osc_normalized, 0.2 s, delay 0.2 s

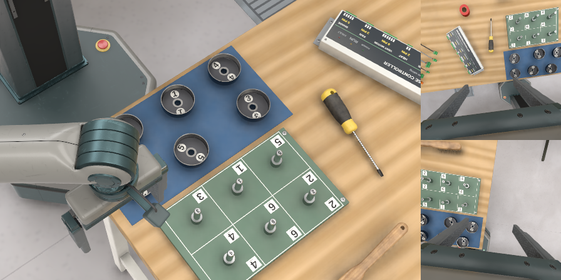R 694 -200 230, 0 0 -100, 0 -100 0, 128. L 541 354 321, 0 0 -100, 0 -100 0, 128. Camera 1002 -338 1242, -30 30 -91, 61 79 6

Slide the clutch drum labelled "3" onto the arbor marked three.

[-0.033, 0.124, -0.037, -0.005, -0.026, 0.000, -0.87, 0.000, 0.001, 0.000, 0.000, 0.000, 0.000, -1.00]
